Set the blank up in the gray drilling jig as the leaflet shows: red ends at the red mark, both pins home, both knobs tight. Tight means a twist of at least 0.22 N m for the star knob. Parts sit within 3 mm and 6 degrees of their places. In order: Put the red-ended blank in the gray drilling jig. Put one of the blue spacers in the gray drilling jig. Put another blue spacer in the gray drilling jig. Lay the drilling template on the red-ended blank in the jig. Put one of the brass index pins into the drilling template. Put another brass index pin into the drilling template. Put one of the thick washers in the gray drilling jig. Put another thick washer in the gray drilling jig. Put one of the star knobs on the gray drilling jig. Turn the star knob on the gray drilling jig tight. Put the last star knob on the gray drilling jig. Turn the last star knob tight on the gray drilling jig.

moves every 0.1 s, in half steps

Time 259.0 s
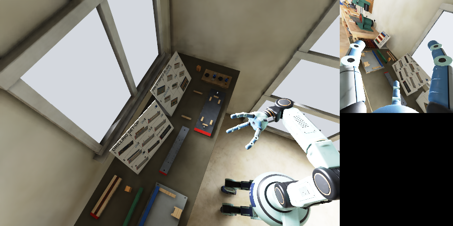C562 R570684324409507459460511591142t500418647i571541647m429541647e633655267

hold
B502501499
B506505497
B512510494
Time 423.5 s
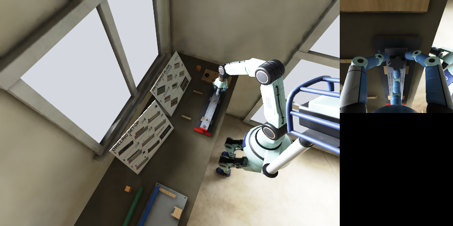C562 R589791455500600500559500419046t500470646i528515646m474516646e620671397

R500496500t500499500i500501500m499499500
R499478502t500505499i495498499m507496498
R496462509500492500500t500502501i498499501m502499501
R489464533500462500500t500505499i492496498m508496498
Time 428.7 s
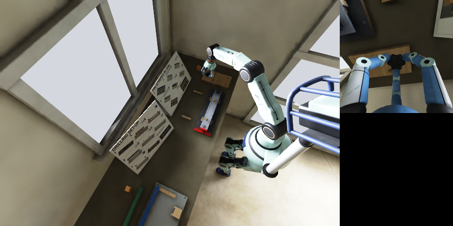C562 R571781488500600500450500587032t500476646i521512646m479512646e612692417

R487496399498404499500
R487500404497404501500
R486500406497402501500
R488498406498400499500
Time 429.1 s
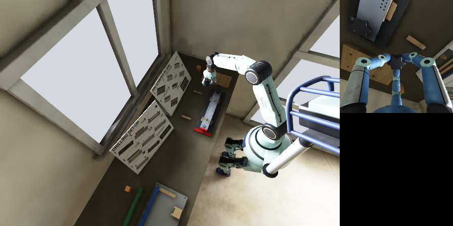C562 R567781467500600501405500530032t500476646i521512646m479512646e612679403

R489498409498402499500
R487500408496400500500
R488500411496402500500
R488500411498402499500
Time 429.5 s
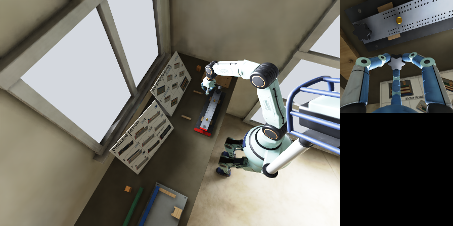C562 R565781447500600500409500458032t500476646i521512646m479512646e614672392

R488500411498402499500
R488498413497402501500
R488498413497402501500
R488500411497402501500
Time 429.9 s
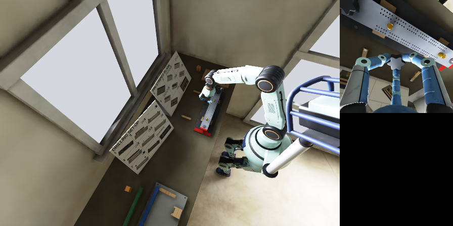C562 R562781427500600500462500407032t500476646i521512646m479512646e616667382

R489500409497402501500
R486500406497402501500
R486498401498402499500
R487498399498404499500
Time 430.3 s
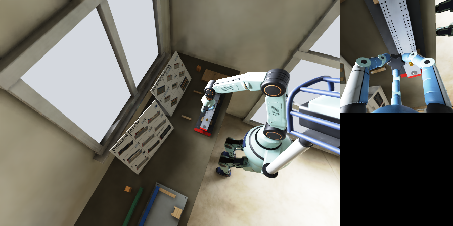C562 R559781406500600501535500406032t500476646i521512646m479512646e618664374

R486502397497404501500
R487504404497414501500
R489508414497428501500
R490516436497446501500
